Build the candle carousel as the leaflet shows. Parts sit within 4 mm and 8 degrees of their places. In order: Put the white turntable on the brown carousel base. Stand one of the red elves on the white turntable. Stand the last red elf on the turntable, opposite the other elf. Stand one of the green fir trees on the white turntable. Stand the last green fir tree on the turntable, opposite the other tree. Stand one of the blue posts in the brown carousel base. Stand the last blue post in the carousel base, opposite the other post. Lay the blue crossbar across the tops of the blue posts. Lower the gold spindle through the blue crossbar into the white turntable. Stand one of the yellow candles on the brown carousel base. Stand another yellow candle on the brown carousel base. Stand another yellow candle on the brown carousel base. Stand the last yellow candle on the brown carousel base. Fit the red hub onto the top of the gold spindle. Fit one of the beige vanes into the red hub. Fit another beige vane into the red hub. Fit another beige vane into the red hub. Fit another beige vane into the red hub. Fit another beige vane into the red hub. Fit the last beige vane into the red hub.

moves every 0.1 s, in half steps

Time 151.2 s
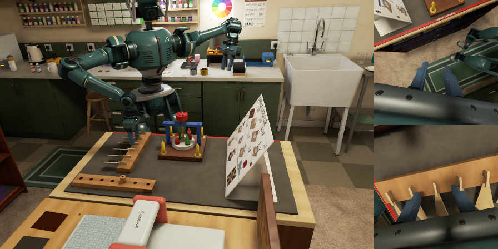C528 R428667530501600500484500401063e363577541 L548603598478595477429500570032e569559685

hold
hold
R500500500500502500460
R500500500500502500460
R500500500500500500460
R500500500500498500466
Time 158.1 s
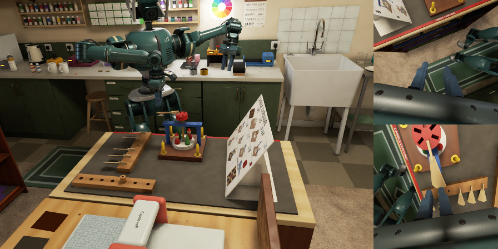C528 R460623535499600500483500401012e388558536 L548603598478595477429500570032e569559685

R402534527
R407548526502500499500e411524518
R415564525e422528520
R426574522
R441586518500500500500
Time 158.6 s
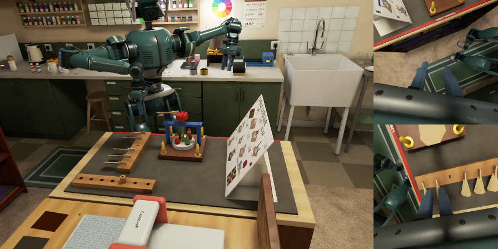C528 R438638541500600501483501401012e366565541 L548603598478595477429500570032e569559685

R453594514
R466598511
R478596507
R487584503e508528494
R493570500e514520492
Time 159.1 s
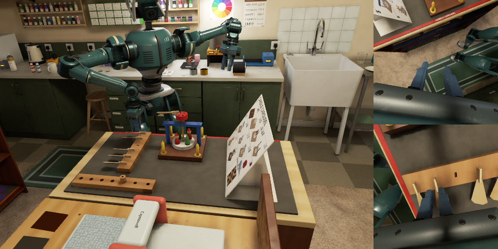C528 R431662543500600501483501401012e362575541 L548603598478595477429500570032e569559685

R497546500499500498500
R498530501
R500514500
hold
hold
hold
